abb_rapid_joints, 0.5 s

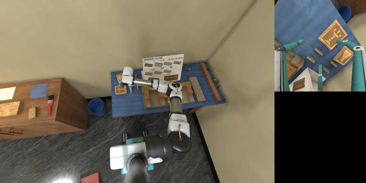R joints 70 22 -85 95 66 -84 58, 596 8 109, 9 6 -99, 96 25 10, 129, tips 0 -71 200, 62 36 199, -61 35 200. Torso joints 452. Base. Camera 42 -15 1156, 43 -5 -90, -13 -99 0
MoveAbsJ [69.5,22.0,-85.1,95.2,66.4,-84.0,58.2], vmax, fine, tool0;
g_MoveTo 129.5;
Set_thumb [0.0,-70.9,199.5];
Set_index [62.1,35.8,199.4];
Set_middle [-61.4,35.3,199.9];
Set_torso [452.3];
Set_base [0.0,0.0,0.0];

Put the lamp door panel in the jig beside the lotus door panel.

MoveAbsJ [70.3,5.8,-85.5,73.4,72.5,-78.4,39.0], vmax, fine, tool0;
g_MoveTo 129.3;
Set_index [61.8,35.7,199.5];
Set_middle [-61.6,35.5,199.9];
Set_base [0.0,-0.1,0.0];
